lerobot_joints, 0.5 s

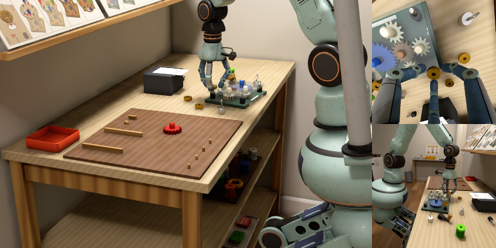R joints 27 15 113 7 42 -64, 370 -200 62, 0 -1 -100, 85 53 -1, 37, tips 0 -27 146, 23 13 146, -23 13 146. Torso joints 155. Base. Camera -100 1387 554, 32 -88 -36, -94 -33 -1
{"j1.pos": 27.3, "j2.pos": 15.1, "j3.pos": 112.6, "j4.pos": 6.8, "j5.pos": 42.4, "j6.pos": -64.2, "grip.pos": 26, "thumb_x.pos": 0.0, "thumb_y.pos": -26.9, "thumb_z.pos": 146.0, "index_x.pos": 23.3, "index_y.pos": 13.1, "index_z.pos": 146.4, "middle_x.pos": -22.6, "middle_y.pos": 13.2, "middle_z.pos": 146.2, "t1.pos": 155.3, "forward.pos": 0.0, "left.pos": 0.0, "turn_left.pos": 0.0}

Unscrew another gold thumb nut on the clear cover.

{"j1.pos": 27.4, "j2.pos": 15.1, "j3.pos": 112.5, "j4.pos": 7.2, "j5.pos": 42.6, "j6.pos": 3.5, "grip.pos": 26, "thumb_x.pos": 0.0, "thumb_y.pos": -26.3, "thumb_z.pos": 146.4, "index_x.pos": 23.8, "index_y.pos": 13.3, "index_z.pos": 146.5, "middle_x.pos": -22.7, "middle_y.pos": 13.3, "middle_z.pos": 146.3, "t1.pos": 155.2, "forward.pos": -0.1, "left.pos": 0.1, "turn_left.pos": 0.0}
